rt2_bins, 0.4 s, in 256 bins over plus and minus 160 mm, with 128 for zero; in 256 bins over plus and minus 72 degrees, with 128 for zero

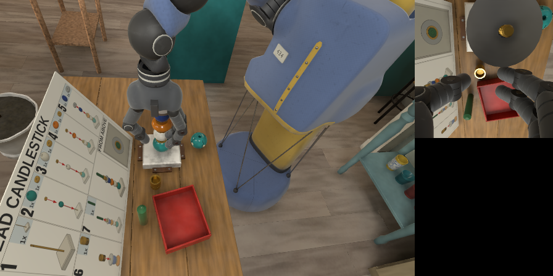R 706 72 179, 1 6 -100, -89 46 2, 37, tips 0 -30 177, 15 29 178, -15 29 178. Camera 862 399 663, -44 -44 -79, -82 54 16

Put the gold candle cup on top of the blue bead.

0 138 143 94 125 129 156 194 128 128 128 128 128 128 128 128 128
